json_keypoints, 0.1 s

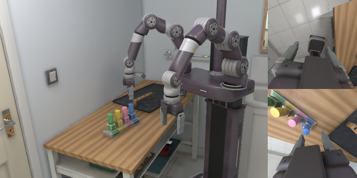R 352 -349 181, 1 0 -100, -48 -88 0, 59. L 484 172 211, 0 0 -100, 0 -100 0, 94. Base. Camera 1182 909 742, -53 -78 -32, -82 58 -5
{"right": {"points": [350.8, -348.7, 300.8, 370.8, -313.9, 180.9, 332.8, -383.5, 180.6]}, "left": {"points": [484.3, 172.0, 331.2, 483.7, 115.2, 211.2, 483.7, 229.2, 211.3]}, "base": [0.0, 0.0, 0.000]}

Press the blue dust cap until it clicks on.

{"right": {"points": [313.3, -378.5, 320.1, 348.3, -332.8, 200.4, 280.3, -424.3, 199.9]}, "left": {"points": [482.0, 172.1, 332.1, 481.7, 115.3, 212.0, 481.7, 229.3, 212.2]}, "base": [-0.2, 0.1, 0.000]}
